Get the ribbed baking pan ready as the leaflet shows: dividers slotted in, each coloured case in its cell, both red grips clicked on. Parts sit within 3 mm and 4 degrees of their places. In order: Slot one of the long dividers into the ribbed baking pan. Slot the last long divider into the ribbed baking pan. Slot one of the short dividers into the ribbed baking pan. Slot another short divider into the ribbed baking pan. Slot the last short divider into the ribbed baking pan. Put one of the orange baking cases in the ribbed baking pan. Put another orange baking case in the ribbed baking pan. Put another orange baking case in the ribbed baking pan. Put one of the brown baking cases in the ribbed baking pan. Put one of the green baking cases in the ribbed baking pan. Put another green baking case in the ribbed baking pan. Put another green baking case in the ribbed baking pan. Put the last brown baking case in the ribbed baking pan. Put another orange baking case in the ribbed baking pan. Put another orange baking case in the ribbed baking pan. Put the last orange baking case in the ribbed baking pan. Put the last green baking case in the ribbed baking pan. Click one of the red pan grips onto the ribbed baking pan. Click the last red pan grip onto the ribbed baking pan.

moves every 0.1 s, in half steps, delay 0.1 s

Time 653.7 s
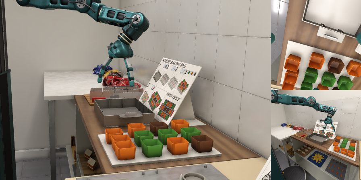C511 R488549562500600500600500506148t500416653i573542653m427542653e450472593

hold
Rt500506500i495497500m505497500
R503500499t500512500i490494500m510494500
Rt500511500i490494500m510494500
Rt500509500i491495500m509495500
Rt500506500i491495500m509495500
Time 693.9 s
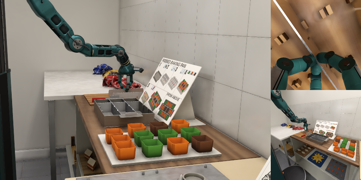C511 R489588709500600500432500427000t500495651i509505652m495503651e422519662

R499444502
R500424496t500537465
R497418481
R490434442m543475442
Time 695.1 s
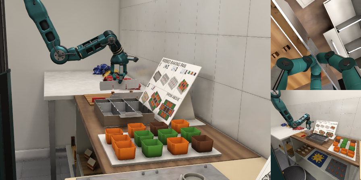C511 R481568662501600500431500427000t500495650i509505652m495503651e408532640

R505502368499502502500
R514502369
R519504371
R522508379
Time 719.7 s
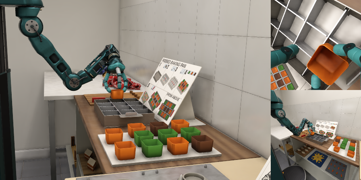C511 R481573634513588455476547585068t500458652i537521653m463521653e420568653

R504520500
R503528499
R500534500
R500536500
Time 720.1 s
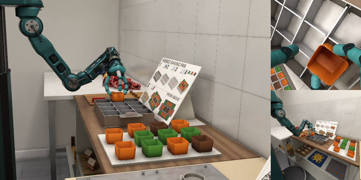C511 R481578634513588455476547585068t500458652i537521653m463521653e418569652

R500530500
hold
Rm503498499
hold
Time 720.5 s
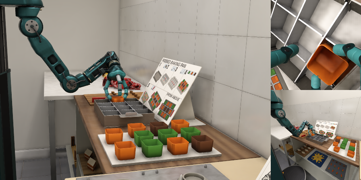C511 R481582634513588455476547585068t500458652i537521653m463521653e417571652

hold
hold
Rt500495500i502501499m497501499
Rt500493500i505503499m495503499
Ri506503499m494503500
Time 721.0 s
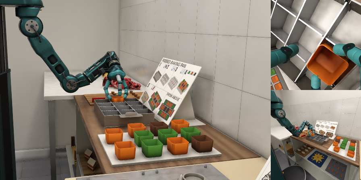C511 R481582634513588455476547585071t500455652i538522652m462522652e417570652

hold
hold
Ri501500501
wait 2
R500496500
R500492500
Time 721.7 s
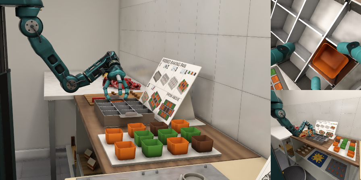C511 R481582634513588455476547585082t500451652i543525653m458525652e417570652

R499484491
R500474474
R502472444502502501500
R504480408
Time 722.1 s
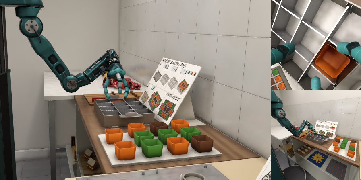C511 R481578632513589455476547585082t500451652i543525653m457525652e418570651

R505490380504502502500
R504496367504502502500
R504498365504502502500
R505500368504504502500
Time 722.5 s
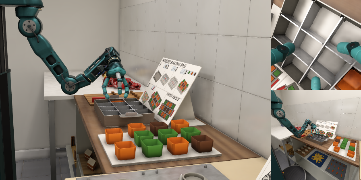C511 R482576606511590458477543587082t500451652i543525653m457525652e420571637

R505500368504504500500
R506500366
R504500365503502499500
R504500367504502502500
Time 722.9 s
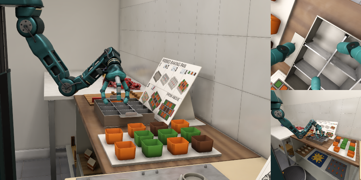C511 R483576579510591461478541589082t500451652i543525653m457525652e422569624

R506498366504504502500
R506500366
R505500368503502499500
R505500368504502500500
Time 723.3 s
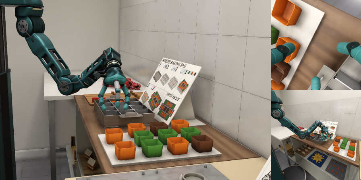C511 R484576551507593463480538590082t500451652i543525653m457525652e425563609

R507500370504502500500
R507502375503502499500
R506506392503502499500
R504506417
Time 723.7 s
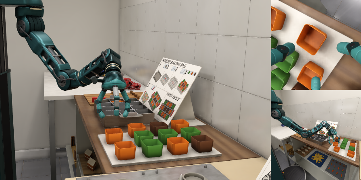C511 R484576525507594466482534592082t500451652i543525653m457525652e428553594

R504506450500502500500
R503504477
hold
hold
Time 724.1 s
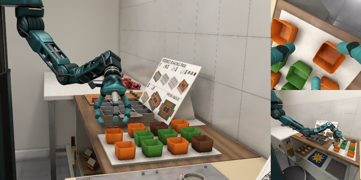C511 R485577515506594467483533593082t500451652i543525653m457525652e429549590

hold
hold
R501520503500498500500
R503540503500496500500
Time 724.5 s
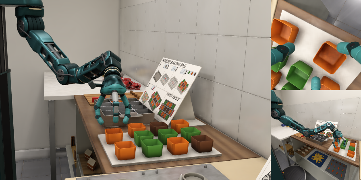C511 R485578515506594467483534592082t500451652i543525653m457525652e429549590

R503548503500496500500
R502540501
R500524500
hold
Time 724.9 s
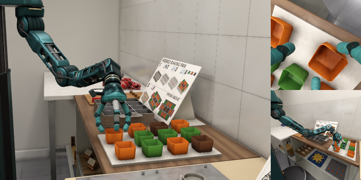C511 R485586515507594467480534592082t500451652i543525653m457525652e427551591

hold
hold
Rt500505501i496497500m504498501
hold
Rt500505500i496497499m504498500
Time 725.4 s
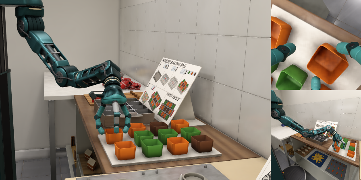C511 R485587515507594467481534592077t500454652i541524653m459524653e427551591

hold
Rt500506499i492495499m508495499
Rt500501500i498499500m502499500
R500484500t500506499i493496499m508496498
R499458502t500498500i500500501m501500500
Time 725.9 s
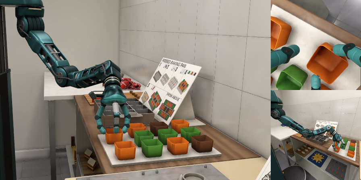C511 R485587515507594467481534592067t500459652i537521652m463521653e427551591

R497436523
R490432561498498499500
R483446597i499499500
R478466619498498499500i499499499
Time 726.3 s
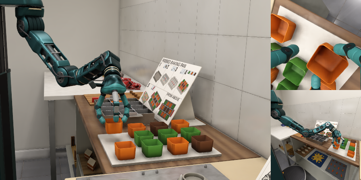C511 R484576521508594466480535592069t500458652i538522653m463521653e428553593

R476484629499496502500
R475496633499496502500
R475500633
R476502631499498502500i498499500
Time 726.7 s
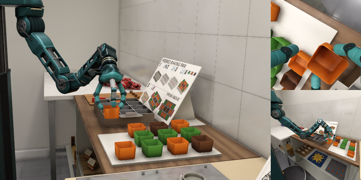C511 R480571546509593465478536591069t500458652i537522652m463521653e424563607

R475502633499498502500
R475502633499498502500
R475502633500498500500
R477502631500498500500i498499499
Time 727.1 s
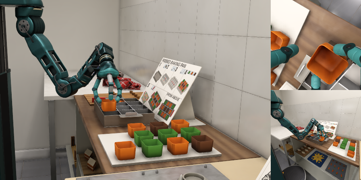C511 R474571576510593464477538590069t500458652i537521653m463521653e418571625

R477504627497498501500
R479506623
R481508607499498502500i498499500
R486508581m502499499
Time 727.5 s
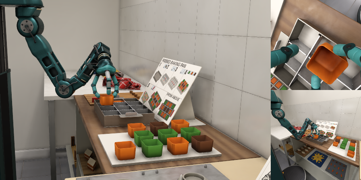C511 R470572602511592462475539589068t500458652i537521652m463522653e414574637

R491508548
R496506520
hold
Rm502499500
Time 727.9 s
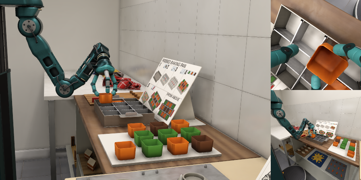C511 R468573611511592462475539589068t500458652i537521652m463521652e413574640

hold
hold
R500520500
R500540500
